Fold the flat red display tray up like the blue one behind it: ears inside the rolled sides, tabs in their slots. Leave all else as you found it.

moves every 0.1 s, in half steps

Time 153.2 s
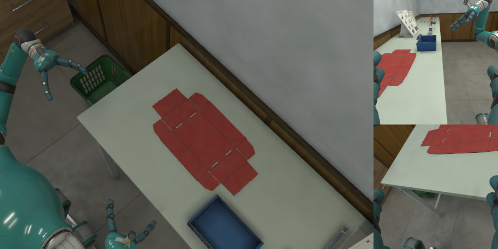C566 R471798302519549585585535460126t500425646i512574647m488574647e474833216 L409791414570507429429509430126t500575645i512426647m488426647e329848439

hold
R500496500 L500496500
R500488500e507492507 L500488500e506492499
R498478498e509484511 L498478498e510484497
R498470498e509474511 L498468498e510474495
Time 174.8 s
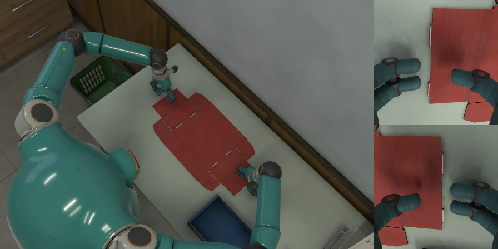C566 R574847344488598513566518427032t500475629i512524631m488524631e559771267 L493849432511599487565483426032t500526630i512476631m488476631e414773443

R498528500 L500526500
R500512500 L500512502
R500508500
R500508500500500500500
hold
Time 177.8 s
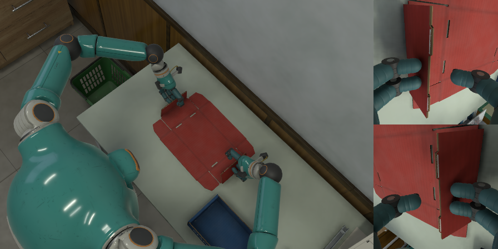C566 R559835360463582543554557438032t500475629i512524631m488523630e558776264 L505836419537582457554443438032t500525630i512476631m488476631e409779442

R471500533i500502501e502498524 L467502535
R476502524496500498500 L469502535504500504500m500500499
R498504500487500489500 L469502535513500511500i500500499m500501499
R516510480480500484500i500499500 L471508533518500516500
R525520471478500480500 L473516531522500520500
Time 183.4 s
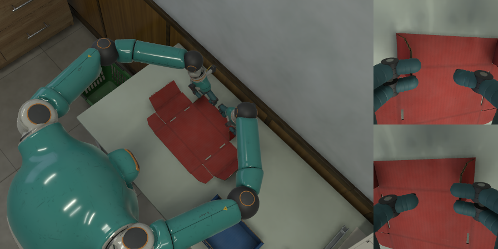C566 R557827397492595530563528428037t500471630i512524631m488528631e554767306 L533829422528595488564472428037t500529630i512476631m488473631e442769433

R479486408482496506500 L406488489496504517500
R468504399481494510500t500503500e521488434 L398506482492506519500t500497500
R464512399485494510500e519490430 L395512478494504517500
R462518399490498505500 L395518474497502510500
R460522400494500501500 L397522470501500506500e420494522
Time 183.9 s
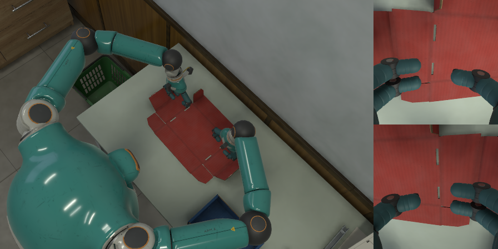C566 R548828371486598517564522427033t500474630i512524631m488524631e560764286 L505829417514598485565479427032t500526630i512476631m488476631e424767441

R458522402496500498500 L399526470502500504500
R459530408496500498500 L402532470502500504500
R459542416496500498500 L411542471501500506500
R469550435496500498500 L434552479500500504500
R486564465 L465566491
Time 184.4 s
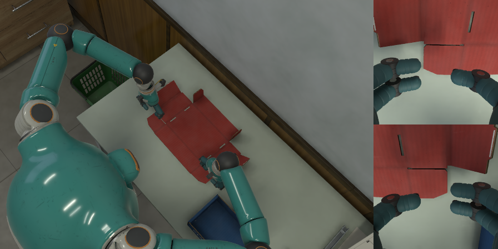C566 R538837347489598514565518426033t500474630i512524631m488524631e560765267 L481839410512598487566483427032t500526630i512476631m488476631e406768444

R499568490 L490568501
R502558500 L500558504
R502538502e499514506 L500538502
R500518500 L498518500
Rm500501500
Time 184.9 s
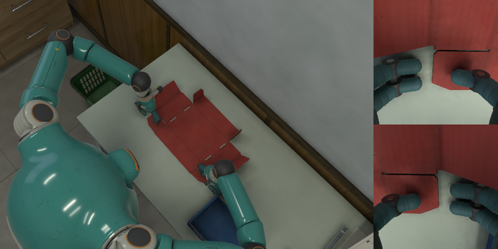C566 R538849346489598513565517426032t500474630i512523630m488523630e559771268 L480850410512599487566483427031t500526630i512477629m488477629e405774443

Li500498502m500498502
hold
R496506504i500502502m500502502 L504510496i500497503m500497503
R493506513500498502500 L511508491500502500500i500497504m500497504
R488508521i500502503 L517508484m500497504
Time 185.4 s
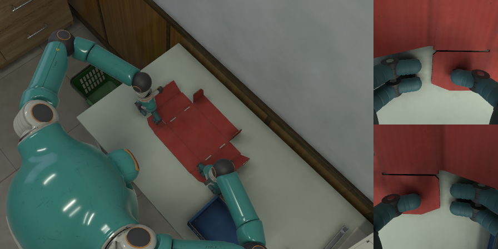C566 R538849346489599513565517426032t500475630i512523629m488523629e559771269 L480850410511599488566484426031t500525630i512477629m488477629e407775443

R484508524m500502503 L520510480i500498504e522506498
R486504520 L516508482
R491498511 L509500489m500498503
R495490507i500501503m500501502 L505492493m500499503
R494484505i500499502 L505486493
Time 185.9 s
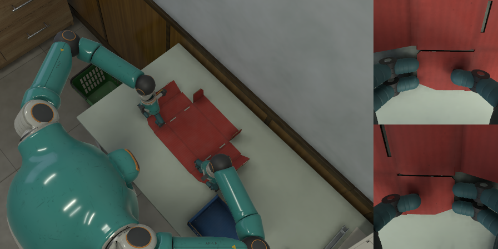C566 R535849350489599512565516426035t500475630i512526631m488526632e560772273 L483850407510599488565485426035t500525630i512474632m488473632e410774443

R495474507m500498500 L505476493m500502501
R493466507504500502500i500497499 L507468493496500496500i500503499m500504499
R491464511506500503500i500496498m500496498 L509464489493500495500i500505498m500505498
R487466515507500505500i500495498m500495498 L512464483493500495500i500506497m500506497
R482466520509498509500i500493497m500494497 L518466480491500491500m500507497
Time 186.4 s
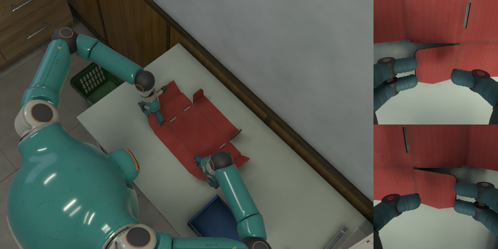C566 R534840351487598515565520426037t500474630i512528633m488528632e560769271 L484841405513598485565481427037t500526630i512472633m488471633e409771443

R478470522513498513500 L522468476485500487500i500507497m500508497
R477474526520500518500i500492498m500493498 L525474473480500482500i500508497m500508497
R475482529522500522500i500493499m500494499 L527482469476502480500m500508498
R475490529522500524500i500495500 L527490469474502479500
R475496527522498522500m500500501 L525496473476500478500
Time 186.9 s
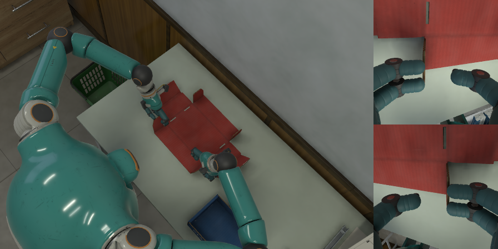C566 R528832358473591531560541432027t500475630i512519628m488519628e560769267 L490834399527591469560459432027t500525630i512482627m488481627e405772444

R475502527518500516500i500501502m500503502e497518494 L525502473482500484500i500498503m500498503
R473510529509500509500i500504503m500505503e499516514 L525510471489500491500i500495504m500495504
R475516529t500501500i500505504e499516530 L525516471498500498500t500499499
R479518526496500496500 L524518476506500503500t500499500i500497501m500496503
R480524522491500491500t500503499i500500501m500499500 L520524480511500509500t500497500i500501500m500500501e550504493
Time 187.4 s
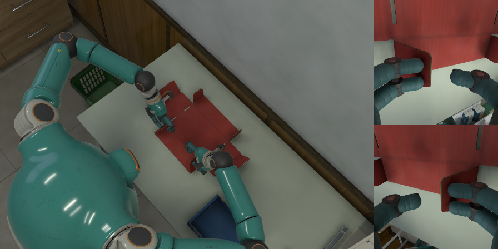C566 R522835365467587537558549435030t500475630i512522631m488522631e559773272 L497836391532587463558451434029t500525629i512478631m488478631e410777442

R484532518489500489500 L514532482511500511500i500501500e549504491
R489532513487500487500t500503500i500499500m500499500 L513534487513500511500t500497499m500502499
R489532511487500487500t500504499i500497499m500498499 L511534489513500513500t500496498i500503499m500503498
R489532509487500489500t500505498i500497498m500497498 L509532489513500511500t500495498m500504498
R493530509489500491500t500505498i500497499m500497499 L507528491511500509500i500503499
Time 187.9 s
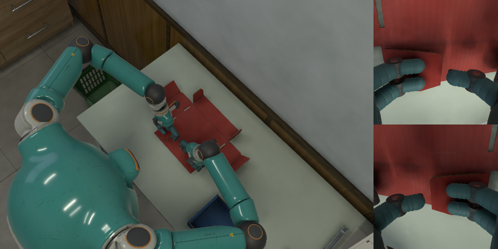C566 R519843369476593527562536430024t500479629i512520630m488521630e558776285 L500844388523593473562464430023t500521628i512480630m488480630e422779439

R495524507493500495500t500499501i500501501m500500501 L505522493507500505500t500501502i500499501m500499501
R496516502 L502516496t500503502
R498490500t500491502i500507502m500505501 L500490498t500508501i500493501m500494501
R500448500t500491501i500508502m500506501 L500450500t500509501i500492502m500493502
R506412495498500498500t500491500i500508501 L496414504502500502500t500508501i500492502
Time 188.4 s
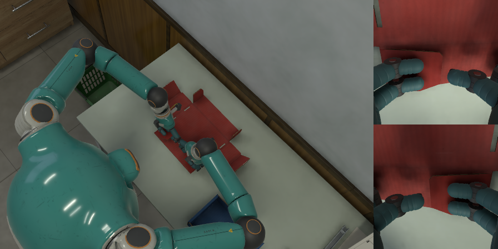C566 R518844369479595523563531429026t500478629i512521631m488521630e558775287 L500845387520595477563469429025t500522629i512479630m488479630e424778439

R513404487496500496500t500494500i500504500m500502500 L487404511504500504500t500506500i500497500m500498500
R518426476497498488500t500497500i500499499e509442487 L488424517506506503500t500492500i500505500m500505500e497446510
R517468470502494478500t500502500m500499500 L507458513508518495500i500509500
R517500470505492469500t500504500 L525484506507528489500t500492500i500505500m500505500
R517510470507492465500 L532492503507532485500i500506500m500505500
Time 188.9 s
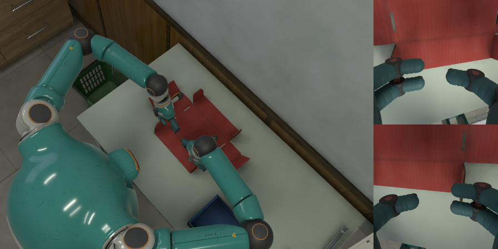C566 R522828364491597523568523430035t500472629i512525630m488524630e560763283 L500827391520596480556472422023t500520630i512480631m488480631e425768441

R515508470509492465500e500524482 L533490505508532483500i500505500m500504500
R513510471509490465500t500503499i500497499m500497499e496556478 L530492503509532485500t500499500
R512508477507492471500t500500499i500499500m500499500e494554482 L532494503509532485500t500498500m500502500
R507502489t500503498i500497499m500496499e497526492 L534496503507530485500t500498498i500503498m500503499
R502502498500500496500t500500501i500500501m500501501e498508500 L532500503507530485500t500498500i500500499m500501500
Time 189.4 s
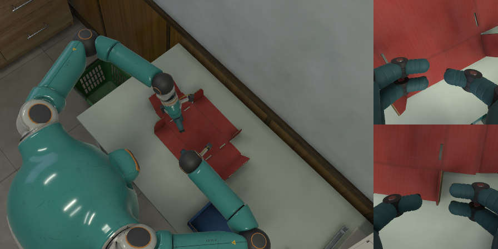C566 R526829357517594530577506437029t500476629i512523630m488522630e559772278 L509825391528594480525472407016t500518630i512485631m488484631e428768440

Re498500502 L530502503509532485500
L530504501508532483500
Rm500501500 L530512499507532485500
L530512499507530485500
L530512497507530485500
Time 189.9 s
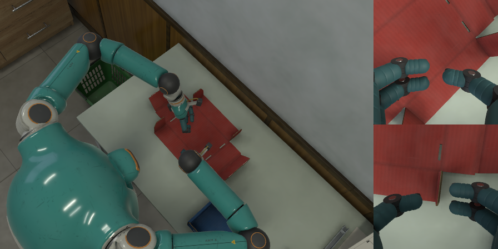C566 R527829357518594529577505437030t500476630i512523631m488523631e559772279 L519827391535591476490478403014t500516630i512485630m488485631e431771438

L528516497507532485500
L528518497508532483500
L528518497508530483500
L528516497509530485500
L526518497507532485500
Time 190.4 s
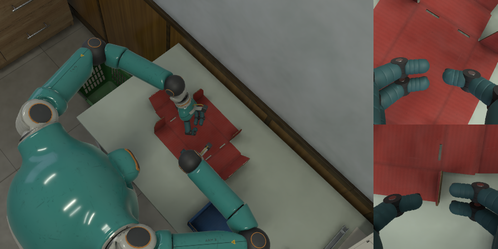C566 R527829357518594529577505437030t500476630i512523631m488523631e559772279 L527831390540587471459489409014t500516630i512485630m488485631e434775436

L526520497507532485500e513512493
L526520497509532485500
L528518497509532485500
L528518497506530483500
L526520495506530483500
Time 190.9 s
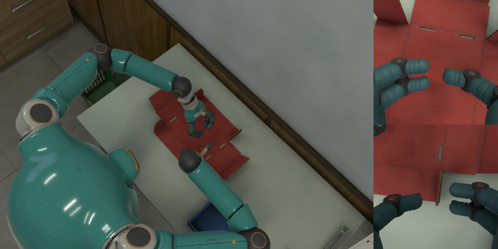C566 R527829357518594529577505437030t500476630i512523631m488523631e559772279 L534836390543583465433503425014t500516630i512485630m488485631e438780433

L520530496507526487500t500503500i500497500m500497500
L510550499
L504560500t500499500i500500501m500500499
L500552500m500501500
L500538500i500502500
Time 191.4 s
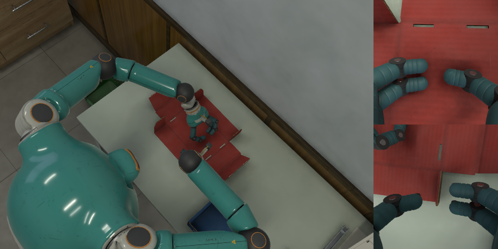C566 R527830357518594529577505437030t500476630i512523631m488523631e559772279 L537847389543582462426508434017t500518630i512483631m488484630e440788429

L500526502
L496526500
Lm500498505
L492524501t500500499i500501499m500497504
Lt500497498i500503499m500499503
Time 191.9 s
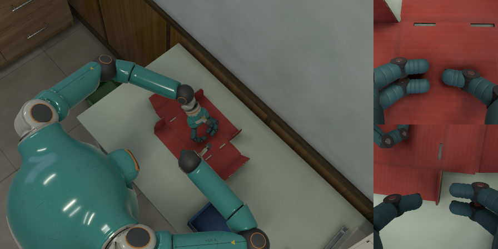C566 R526830357518594529577505437030t500476630i512523631m488523631e559772279 L538849389545581462426510434013t500516629i512485630m488486626e440789428

Lt500495497i500505498m500501502
hold
Lt500503502i500498501m500499506
R500496502
R500496504 Lm500498508
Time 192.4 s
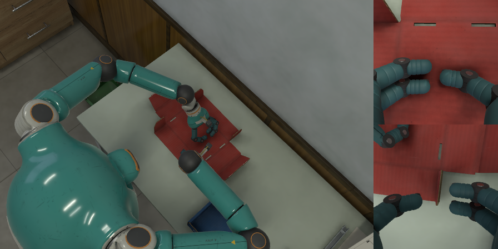C566 R526830357518594529577505437030t500476630i512523631m488523631e559772279 L538849389545581463426510434010t500514628i512487630m488487625e441789428

Lm500497508
R502498502 Lm500496509
Lt500502501m500495509
R502502500t500501500 Lm500495510
R502518500i500499500m500499500e497522494 Lt500501500m500494510
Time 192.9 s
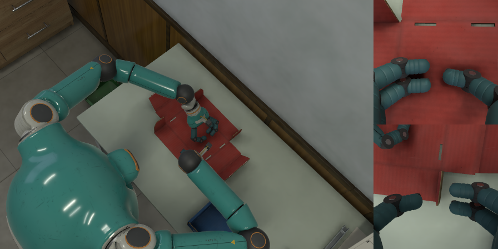C566 R526830357518594529577505437029t500477630i512523631m488523631e559772279 L538849389545581463426511434013t500517630i512485630m488487628e441788429

R502536500m500499500e491546491 L492526501t500499500m500493510
R504546502t500502499i500498499m500498499e489558489 Lm500492510
R504544502t500501500i500499500m500499500e487556487 Lt500499500m500491510
R504528500t500502499i500498499m500498499e491536491 Lm500490511
R502508502t500504498i500496499m500496499 Lm500489511
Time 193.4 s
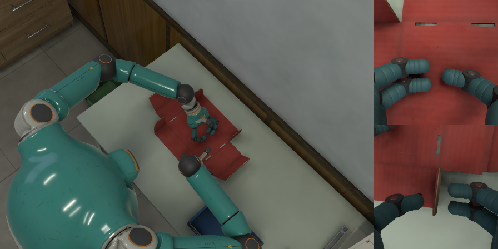C566 R527840356518594529577505437025t500479629i512521630m488521630e556785276 L538849389545581463426511434012t500516630i512485630m488488628e441788429

Rt500499500i500500501m500499500 Lm500488511
Rt500501501i500498501m500498501 L494528499
Rt500503501i500496501m500496501 L494528499m500487511
Ri500495500 Lm500486511
Rt500504500i500495500m500495500 Lm500485512
Rt500503500i500495500m500495500
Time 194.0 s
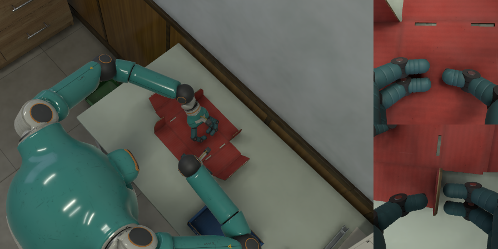C566 R527840356518594529577505437017t500482629i512516631m488516631e556785276 L538849389545581463426510434012t500516630i512485630m488488629e441788429

Rt500503500i500495500m500495500 Lm500484512
Rt500503500i500495500m500495500
Rt500504500i500495500m500495500 Lm500483512
Rt500504500i500495500m500495500
Rt500504500i500494500m500495500 Lm500482512
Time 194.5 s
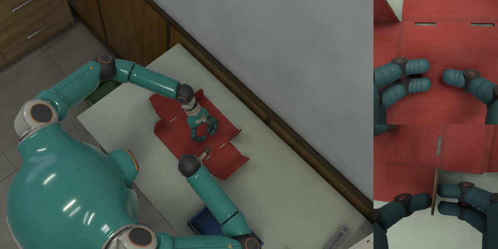C566 R527839356518594529577505437004t500488630i512509631m488509631e556785276 L538849389545581463426510434013t500516630i512485630m488487629e440788429

Rt500504500m500495500
Rt500502498i500498498m500499499 Lm500482511
Rt500505496i500495496m500497497 Lm500481511
Rt500508494i500492494m500496496
R504500504
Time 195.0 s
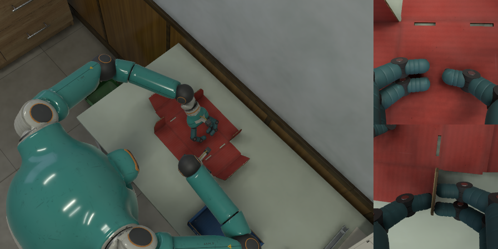C566 R527840356518594529577505436000t500489629i512508631m488505629e556785276 L537849389545581463426510434013t500516630i512485630m488486629e440788429

R511494509500502500500t500508495i500491495m500495498e496508502 Lm500481511
R518488518500506500500e495518507 L496528498
R524486524500506502500e495510513 L494530497m500481511
R527488527498506504500 L492530497m500482511
R531492529495508507500 L489530495
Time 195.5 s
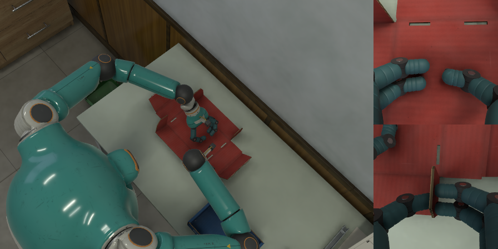C566 R531837360518594527574505433000t500489629i512506631m488506630e556787278 L537848389545581463426511434016t500516630i512485630m488480631e440788429

R531496531489508511500 L489530493m500487510e498508498
R529502531485506514500 L489532495m500490509
R529508531484506518500i500494496m500492496 L491532495m500494508
R529514529482506520500 Lm500496508
R527518527482506520500 Lm500498507
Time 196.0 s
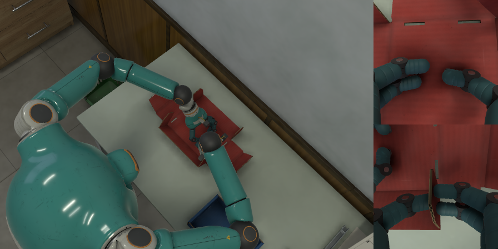C566 R538837366506599512569505428000t500490628i512505630m488507630e555785287 L536848388546581464426512434018t500516630i512485630m488476633e439787430

R521522524482506520500 Lm500500507
R518524520484504518500 L496534496m500501506
R516528519487502515500 L496534498m500503506
R514530517491502513500t500505498i500495498m500492497 Lm500503506
R509526511495502507500t500502499i500498499m500497499 L496534498m500503505
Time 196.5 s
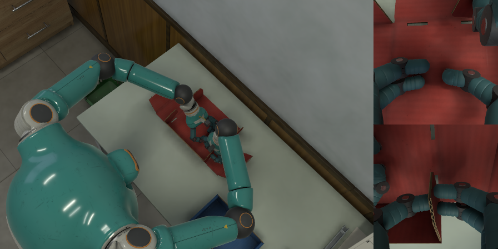C566 R542841370492600500567505426000t500490628i512505630m488508630e553785297 L537848389546581464426512434016t500516630i512485630m488480633e440787430

R503516506t500499500i500501500m500501500 L498532500m500503505
R500504504t500498500i500502500m500502500 L496524498m500502505
R505494508504500498500t500496500i500504500m500503500 L494514497t500503500i500497500m500498505
R518490516507500493500t500496500i500505500m500504500 L492504497
R526492523509502489500t500489501i500514500m500511500 L494494497m500497503
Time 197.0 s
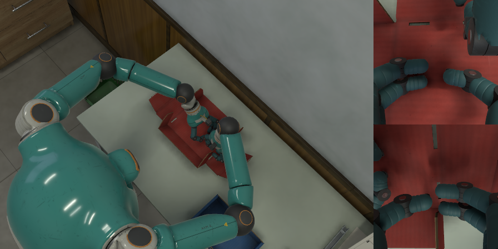C566 R544841373492600501567506426006t500487628i512509630m488511630e553785298 L537848390544582463426510434018t500518630i512483631m488482634e440787430

R533496529511502487500t500490502i500514500m500512500 L491488491
R535496533511500487500t500492502 L486486485m500499500
R535496533511500487500t500496501 L482492484m500501496
R533498529511502489500e499490508 L478500484m500501495
R520502518507502493500 L485504487
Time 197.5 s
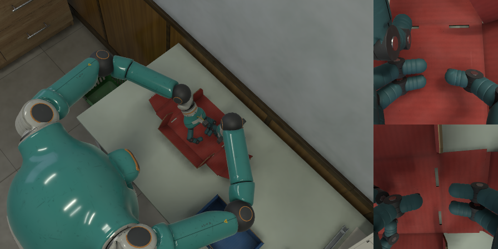C566 R553839381504599510566505425029t500477630i512522630m488522630e553783300 L534845387544582462426509434020t500519630i512482631m488482634e438785431

R509504505
hold
hold
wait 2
R498506498
R498508498 L498506498
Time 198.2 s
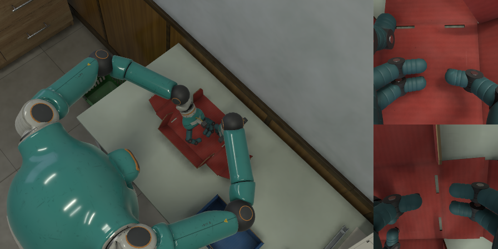C566 R555839382506599512566505425030t500476630i512523630m488523630e553783300 L533845386544582462426509434020t500519630i512482631m488482631e438786431

R498510498
R498508498
L500504500
hold
hold
R520502514502498498500t500501500 L504510498500496500500
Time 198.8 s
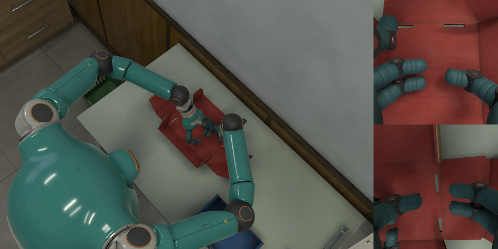C566 R554840382506599512566505425030t500476630i512523630m488523630e552783300 L533845385544582462426509434020t500519630i512482631m488482631e437786431

R539502530502496498500 L506518497500492500500
R546502536502496498500i500499501m500499501 L504524498500492500500
R544502538504496496500i500500501m500500501 L502528500
R544502536504496496500t500503499i500498500m500499500 L500526500
R543504532504498498500t500500499i500499500 L496530500
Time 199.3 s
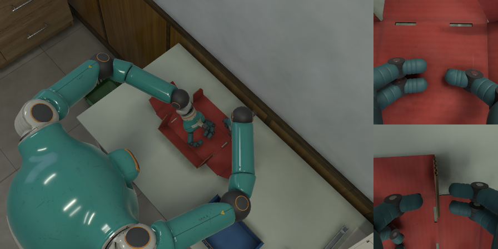C566 R566840391508599515569505428028t500477629i512522631m488523631e549781309 L534849385547581465429510430019t500519630i512482631m488483627e438788430

R528504521t500503499i500497499m500497499 L494530501m500498504
R511502509502500498500t500500501i500499500m500499500 Lm500498505
Rt500500501 Lm500498506
R502500500t500502500i500496500m500496500 Lm500498507
Rt500504500i500495500m500495500 Lm500497508
